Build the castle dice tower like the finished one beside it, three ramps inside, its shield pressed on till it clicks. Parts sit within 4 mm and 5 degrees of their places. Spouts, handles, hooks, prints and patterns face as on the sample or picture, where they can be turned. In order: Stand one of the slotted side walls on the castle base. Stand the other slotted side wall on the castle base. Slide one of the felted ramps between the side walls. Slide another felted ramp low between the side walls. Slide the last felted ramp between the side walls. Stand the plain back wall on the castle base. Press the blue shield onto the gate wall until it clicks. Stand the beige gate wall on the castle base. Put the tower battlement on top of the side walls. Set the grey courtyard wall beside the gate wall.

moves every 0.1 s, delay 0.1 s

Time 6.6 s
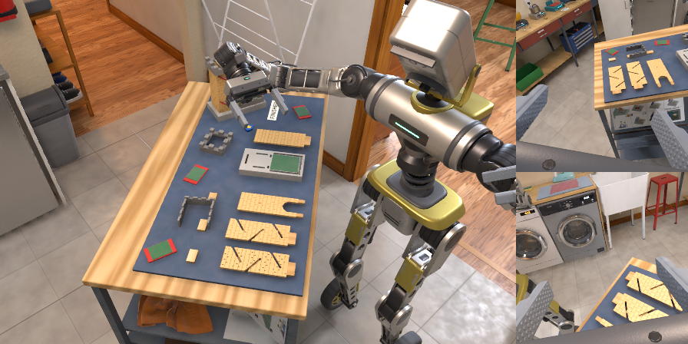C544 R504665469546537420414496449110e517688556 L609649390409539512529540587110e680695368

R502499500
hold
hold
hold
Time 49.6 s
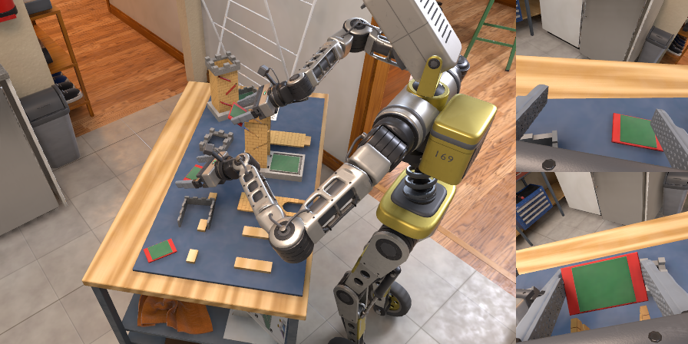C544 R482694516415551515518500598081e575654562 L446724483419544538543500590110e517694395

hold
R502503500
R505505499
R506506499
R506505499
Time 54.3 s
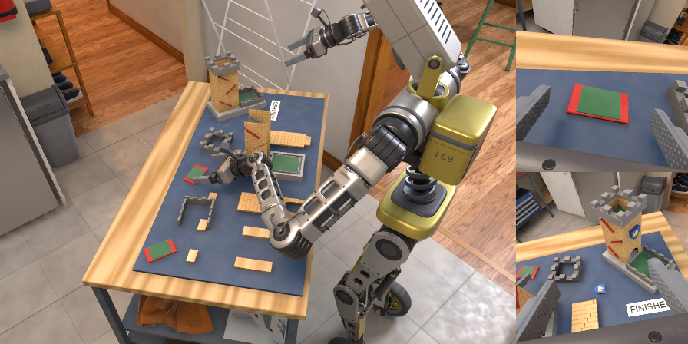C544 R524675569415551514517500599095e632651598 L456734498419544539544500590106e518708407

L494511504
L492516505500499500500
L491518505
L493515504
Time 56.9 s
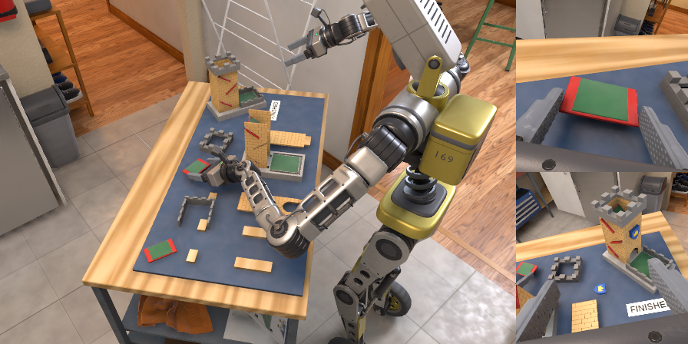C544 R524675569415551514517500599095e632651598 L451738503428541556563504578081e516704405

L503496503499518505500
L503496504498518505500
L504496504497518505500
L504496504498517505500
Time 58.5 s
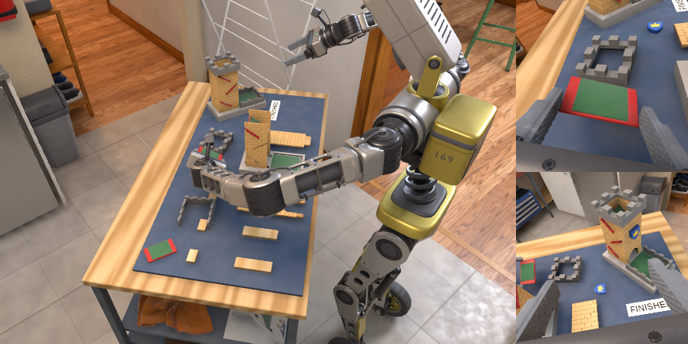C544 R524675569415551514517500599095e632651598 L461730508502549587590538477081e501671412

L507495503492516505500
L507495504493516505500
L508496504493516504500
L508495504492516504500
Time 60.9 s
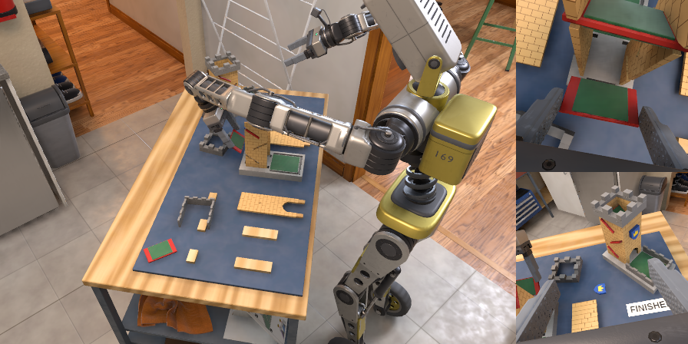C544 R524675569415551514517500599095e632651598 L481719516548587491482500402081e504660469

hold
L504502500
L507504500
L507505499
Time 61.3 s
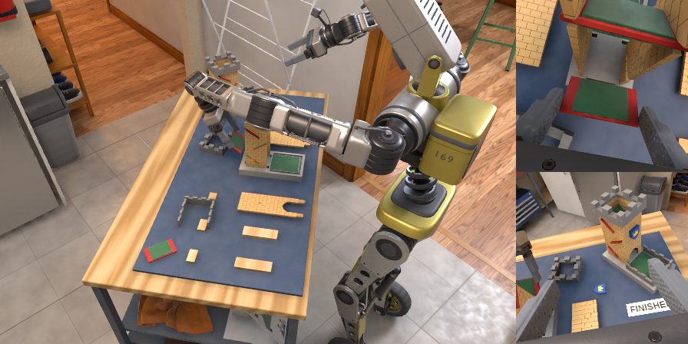C544 R524675569415551514517500599095e632651598 L482720516548587491482500402081e503659468

L507505499
L508505499
L508504499
L507505499
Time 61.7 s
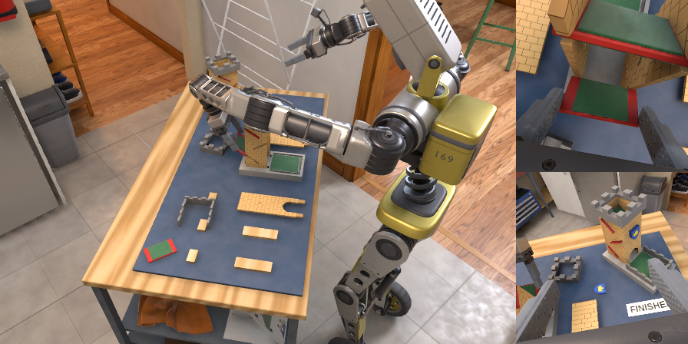C544 R524675569415551514517500599095e632651598 L485722516548587491482500402081e502658465

L508506499
L510507498
L511508497
L512509498
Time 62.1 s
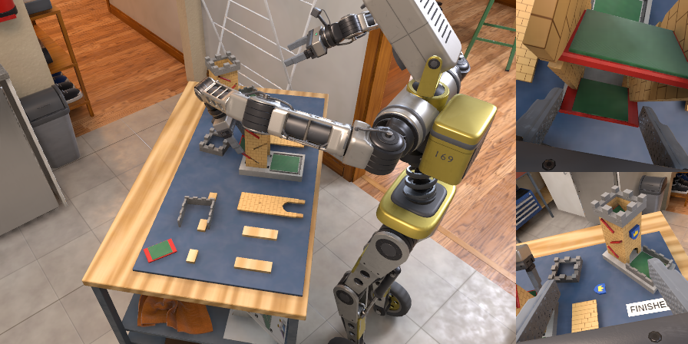C544 R524675569415551514517500599095e632651598 L489724515548587492482500402081e501657462

L512509498
L511508498
L509506498
L505503499
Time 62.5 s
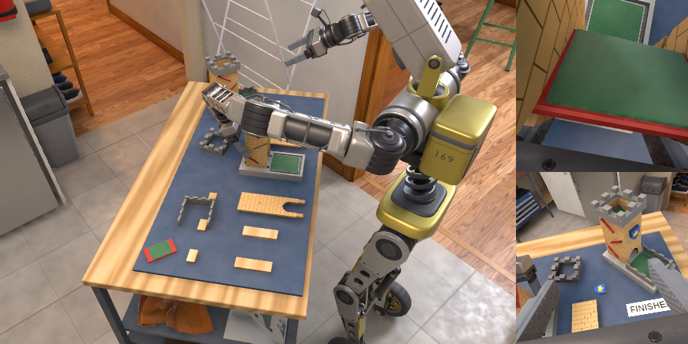C544 R524675569415551514517500599095e632651598 L495728514548588492482500402081e500657458

hold
L500500500
hold
L500500500500500500514
hold
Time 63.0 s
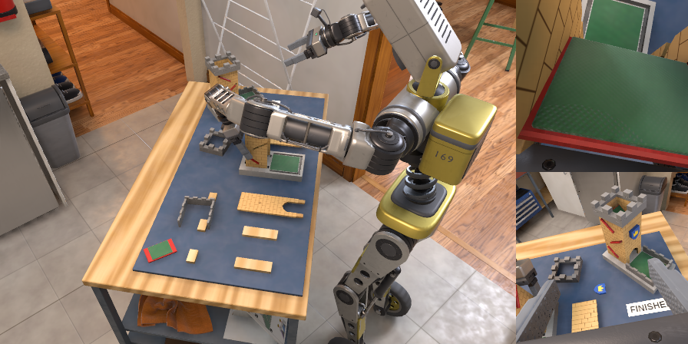C544 R524675569415551514517500599095e632651598 L495729514548588492482500402081e500657458

hold
hold
L499499500
L497494501
L494489502
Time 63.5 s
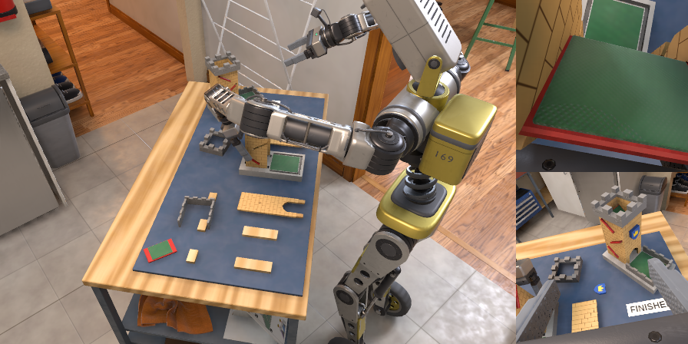C544 R524675569415551514517500599095e632651598 L495729514548588492482500402095e500657458

L493488502501497499500
L492490501502493498500
L489494500503488497500
L487498500504485496500
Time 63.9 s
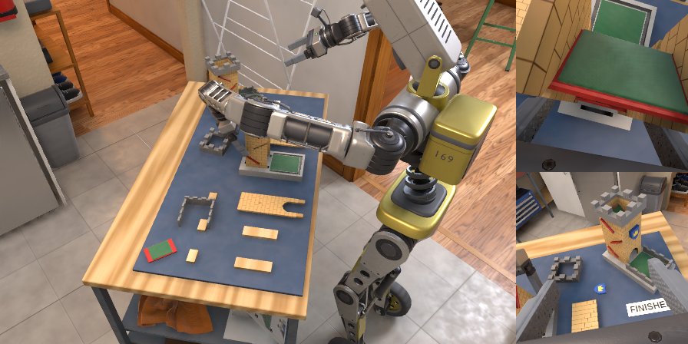C544 R524675569415551514517500599095e632651598 L492724515550587497490503401095e500656457

L486501499504483496500
L485502497505482496500
L483502494505482496500
L483502492505482495500
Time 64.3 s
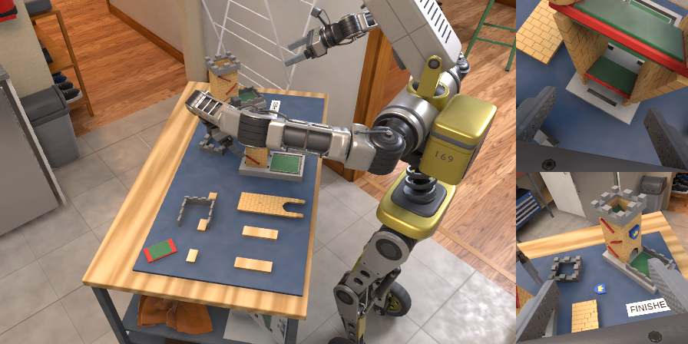C544 R524675569415551514517500599095e632651598 L484724513554582519520510402095e497659448

L482503489504482495500
L482504486504482496500
L482504484504482496500
L482504480504482496511
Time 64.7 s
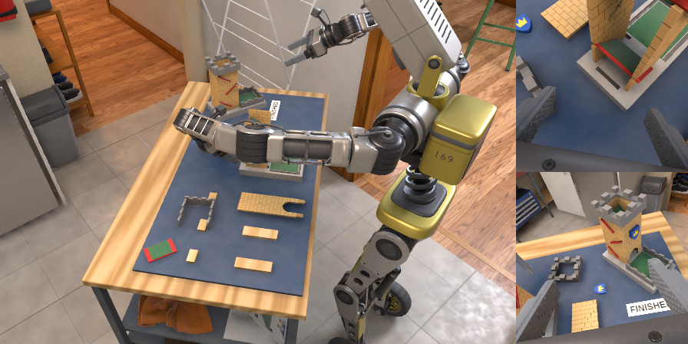C544 R524675569415551514517500599095e632651598 L477725509552577537544513411095e497662440

L481503477505482496500
L481503473505482496500
L481504469504482495500
L481504465504482496500
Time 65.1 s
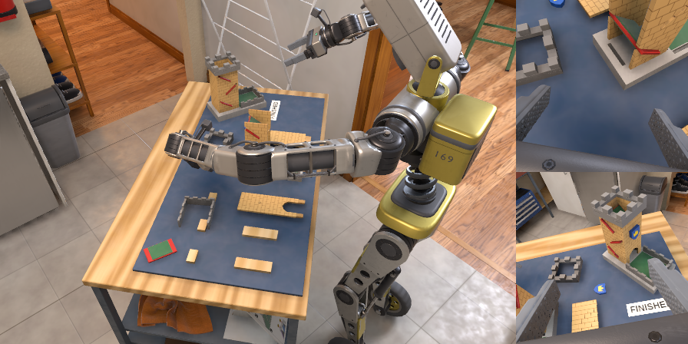C544 R524675569415551514517500599095e632651598 L468727498544571555567515428106e497664426

L481503462504482496500e509502466
L481503458504482496500e510501468
L481503454504482497500
L482503452504482497500
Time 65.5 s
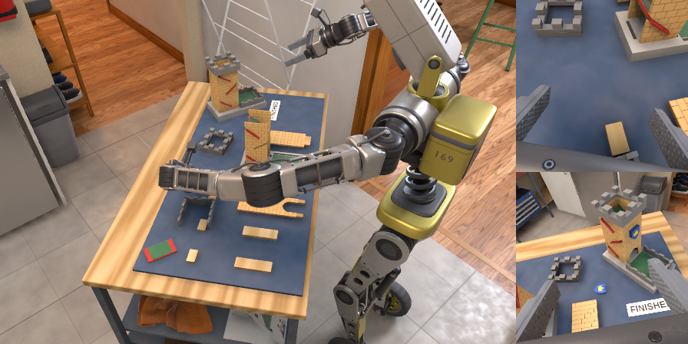C544 R524675569415551514517500599095e632651598 L460728480530565570586514450106e501666411

L482502450504482496500
L482502449504482497500
L482503450504482497500
L482503451504482497500
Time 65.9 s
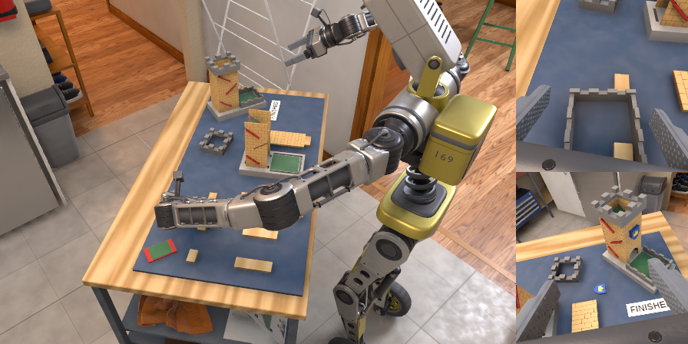C544 R524675569415551514517500599095e632651598 L451729458512559580597511477106e508668397

L483503452504482498500
L483502454504481498500
L483502457504481498500
L484503461504482498500
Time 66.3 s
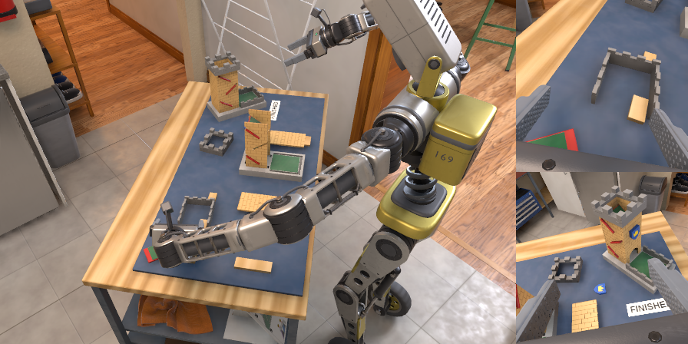C544 R524675569415551514517500599095e632651598 L444730437490554584599508506106e514670390

L484504465504482497500
L485505469504482497500
L487506477504484498500
L489506484504486499500
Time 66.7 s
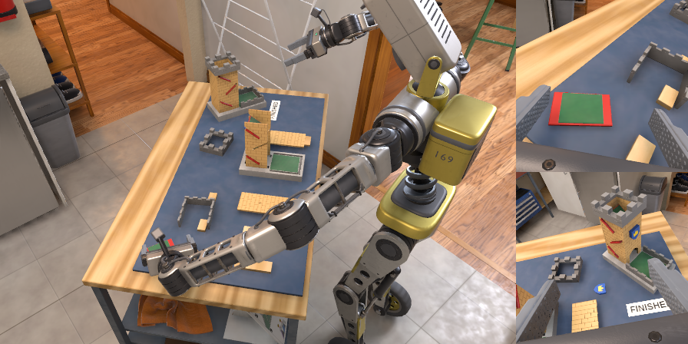C544 R524675569415551514517500599095e632651598 L437732422470549582594503533106e516671387

L493505492502490499500
L496503498501495499500
hold
hold
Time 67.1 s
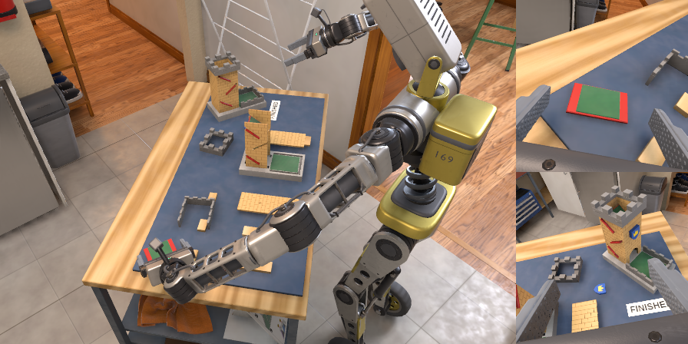C544 R524675569415551514517500599095e632651598 L434734419460547579589500545106e517672386

hold
L499506503
L498512507
L497516510e492506511
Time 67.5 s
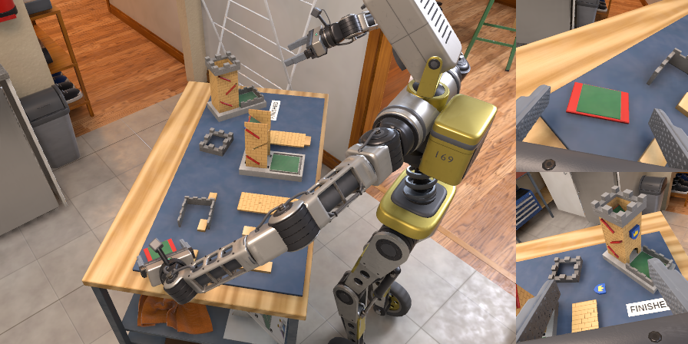C544 R524675569415551514517500599095e632651598 L434736420460547579589500545106e516672387

L496518510500499500500e490507513
L496515509
L497511506
L498506503
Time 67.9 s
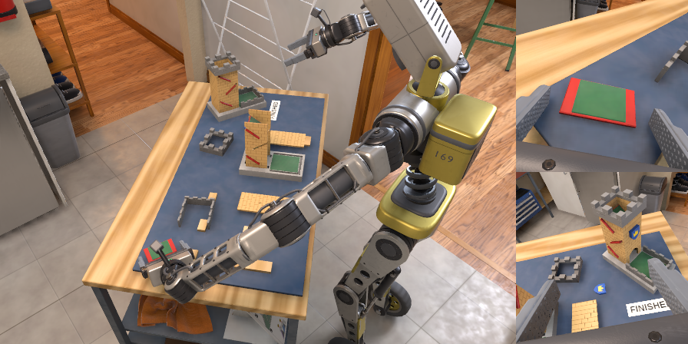C544 R524675569415551514517500599095e632651598 L432743424460547579589500546106e513676392

hold
hold
L500500500500500500470
hold
hold
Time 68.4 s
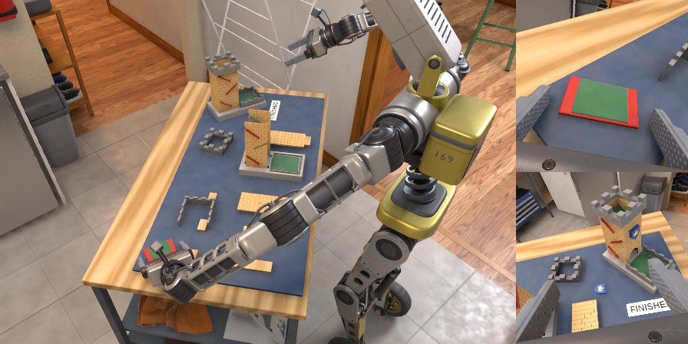C544 R524675569415551514517500599095e632651598 L432744424460547579589500546106e512677394

hold
hold
L501500500500500500493
L500500500500500500504
hold
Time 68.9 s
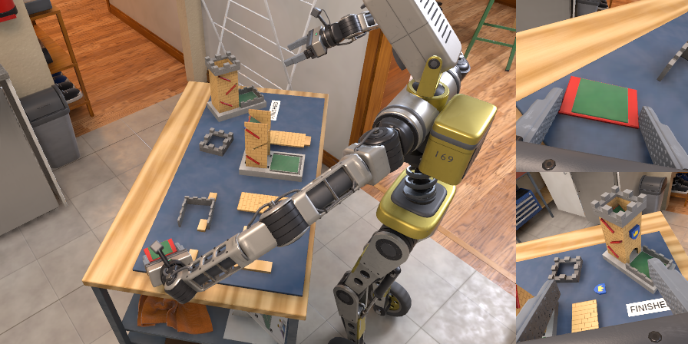C544 R524675569415551514517500599095e632651598 L432744424460547579589500546081e512677393

L500500500
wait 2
R503501501499501499500 L501493500500500499490
R508503501498501498500 L502485502501500498500
R517507503495503495500 L509476510503499495500
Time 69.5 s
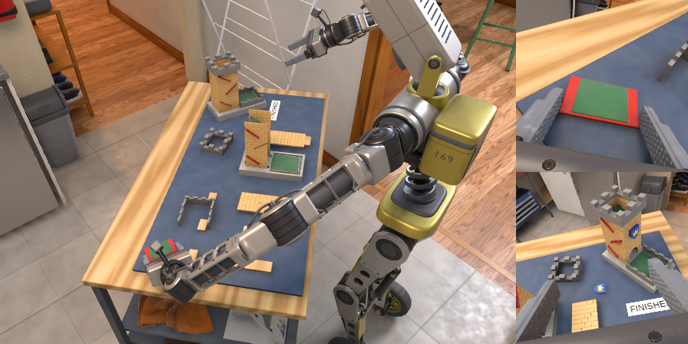C544 R524675569416552515517501598095e632651598 L432743424460547579589499546081e512676393

R524512506492505493500 L517470520505499490500
R529518509490506491500e523501501 L523467528505499487500
R531523512488506489500 L525468533504499486500
R532525514487507488500 L527470537504499485500
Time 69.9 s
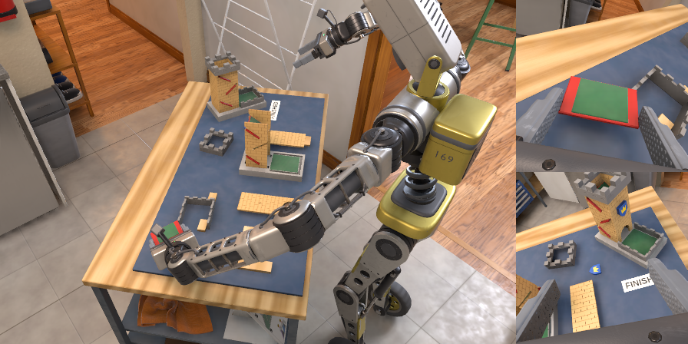C544 R534681572422562514524509597095e640652598 L438730432465548581587485547081e520668383

R533528514487507488500 L529473539503499485500
R536529513488506489500 L530475538501498485500
R539529512488506489500 L532474536500498484500
R541529511487507488500 L534474534499498484500
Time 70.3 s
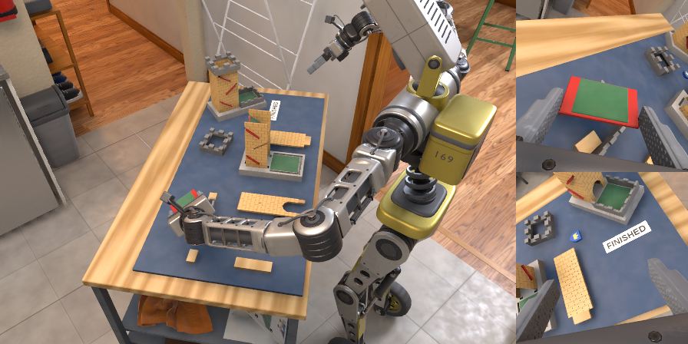C544 R549693578435576507537523590095e652656598 L451718449474552582580465548081e528666377

R542529511487507488500 L536475532497498484500
R543529510487506488500 L537475530496497484500
R544529509487506488500 L538476529495497485500e500499499
R546528509487506488500 L539477528493497485500e495502503
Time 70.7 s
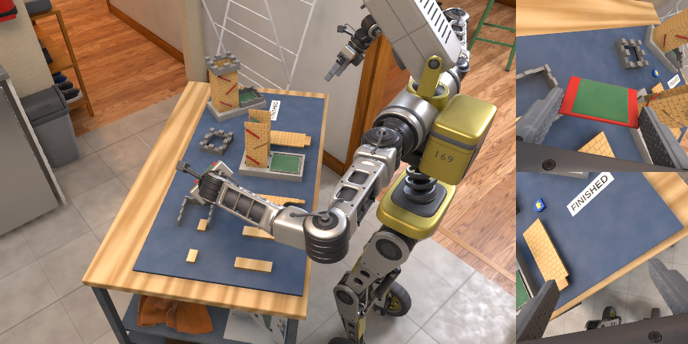C544 R568705582450587496550532580095e666661594 L467706463484560578568449553081e531664374

R547527508488506488500 L539477528492497486500
R547526507488506488500 L540478528490497487500
R548525506488507487500 L541479527489497489500
R549522505488507487500 L542482526487496491500
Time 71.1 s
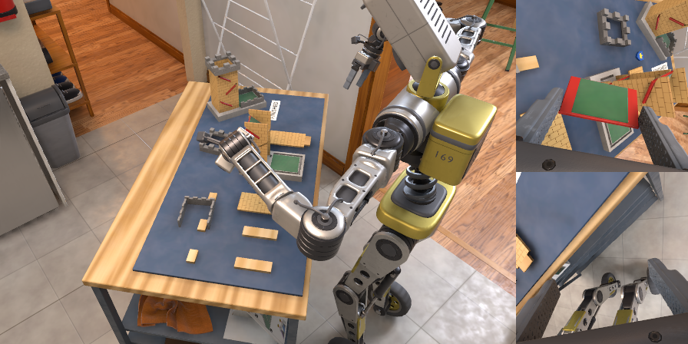C544 R591719586467593481565537566095e682666586 L487695476495574567554445564081e525664379

R550520504489506487500 L543484525486496492500
R551517502489506486500 L543487525484495495500
R552513501490507486500e518504484 L541491525483494499500e462488546
R553507499490507486500e519504482 L535496523484493503500
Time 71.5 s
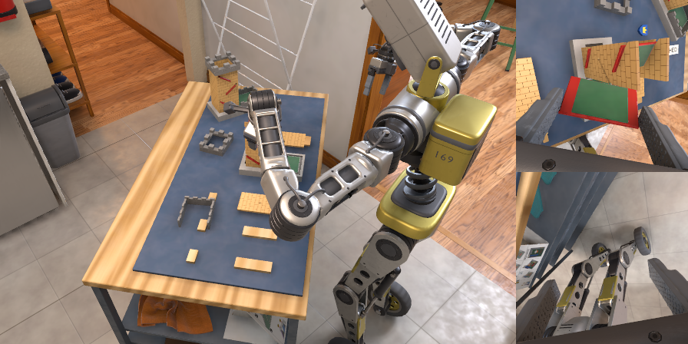C544 R611726587481593469577534554095e689666581 L503689486498586551545455577081e514663390

R552502497491506486500e517501483 L529500520485492506500
R549501497492506485500e512501486 L522505518487490509500
R543502498492506486500 L515510517489490511500
R532503500494504489500 L510516519491490511500
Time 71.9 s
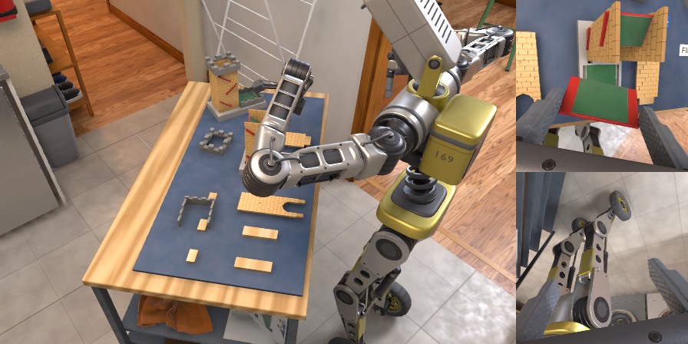C544 R634728586497590457588523542095e696668573 L516689495484594529538479590081e501656414

R520504501497502492500 L506522522493489512500
R511503501499501495500 L501528525494489512500
R506502501499501498500 L497530524496490511500
L495524517497493508500
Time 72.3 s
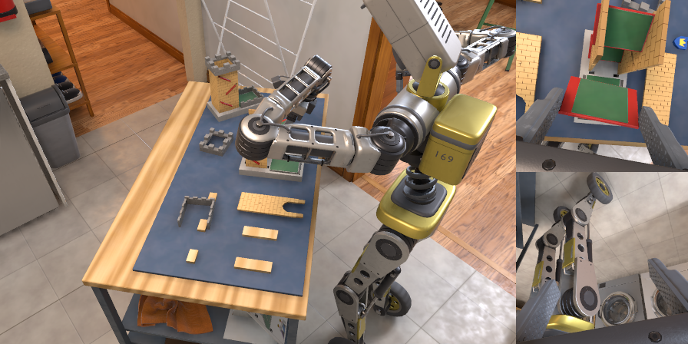C544 R644730586506587451592514536095e698667571 L519700506461591512523497597081e498654444

L494515509499496504500
L496507504
L499502501500500500500
hold
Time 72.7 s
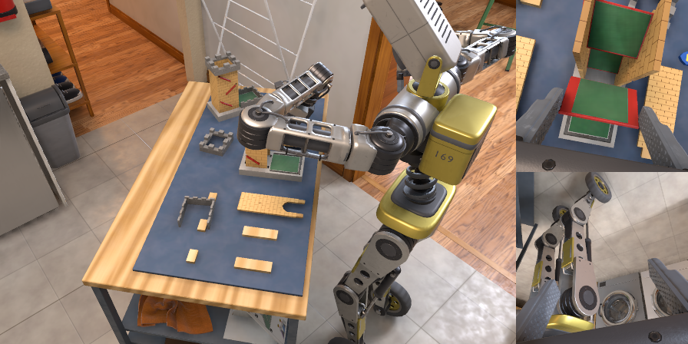C544 R645730586506587451592514536095e698667571 L517705510455589508518500598081e498655448

R500500500
hold
L497502500
L493504501
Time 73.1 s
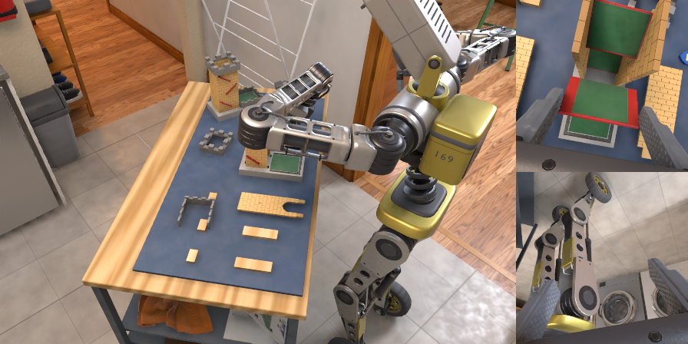C544 R644730586506587451592514536095e698667571 L517705510455589508518500598081e498655448

L492505501
L493505501
L494504501
L494504501
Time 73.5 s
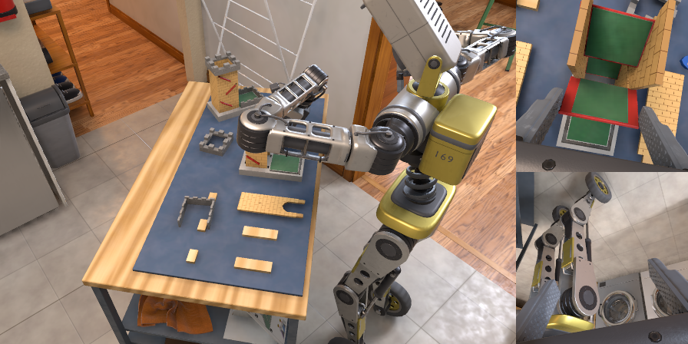C544 R644730586506587451592514536095e698667571 L513708510456589508518500598081e497657446

L493505501
L491506502
L490507502
L489508502
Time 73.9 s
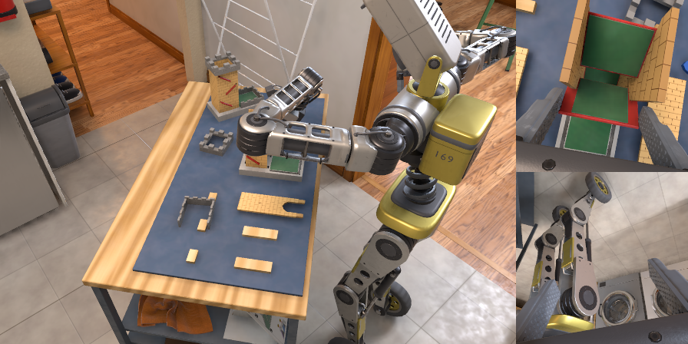C544 R644730586506587451592514536095e698667571 L510710511456589508518500598081e497658445

L488509502
L488509502
L489507502e500499497
L491506502e500499498
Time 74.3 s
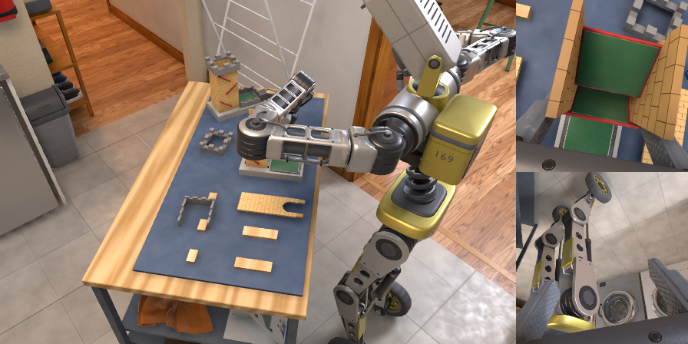C544 R645730586506587451592514536095e698667571 L505714512456589508518500598081e497660444

hold
L499501500
hold
hold
L500500500500500500514
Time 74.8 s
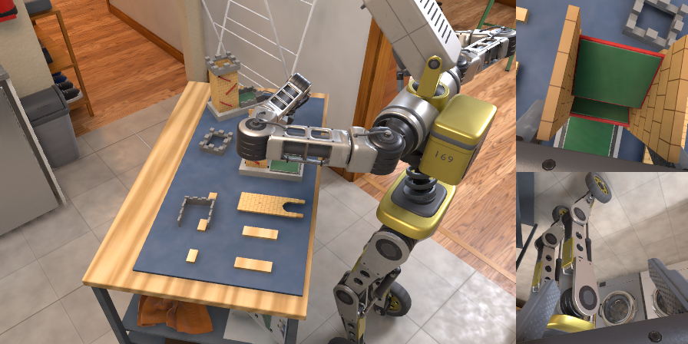C544 R645730586506587451592514536095e698667571 L503715512456589508518500598081e497660443

hold
hold
hold
L502497500
L505491499
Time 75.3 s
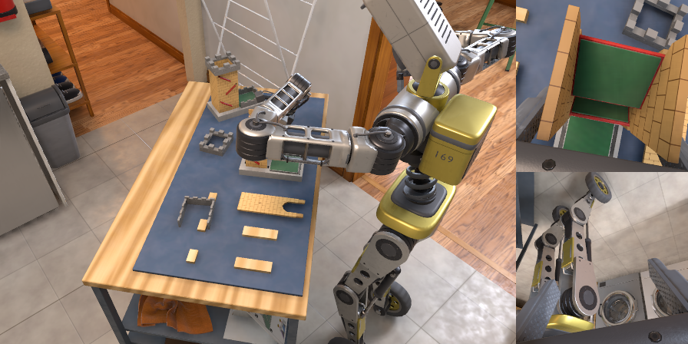C544 R644730586506587451592514536095e698667571 L503715512456589508518500598095e497660443

L510487498
L516486497501499498500
L524482499503498495500
L531475502505496491500
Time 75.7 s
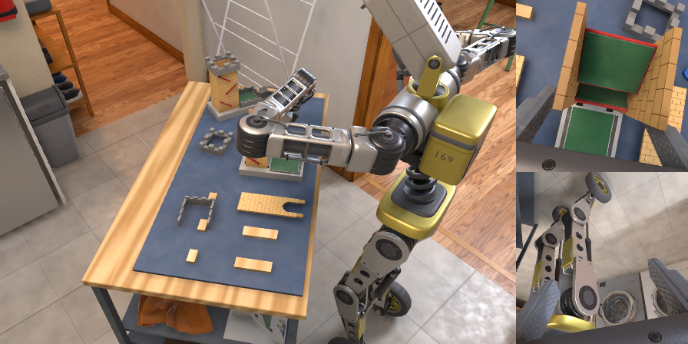C544 R645730586506587451592514536095e698667571 L508710512457590509518499598095e497658443

L523467506504496491500
L502459511
L482456514500500500500e505476504
L470459514498502504500e508468502
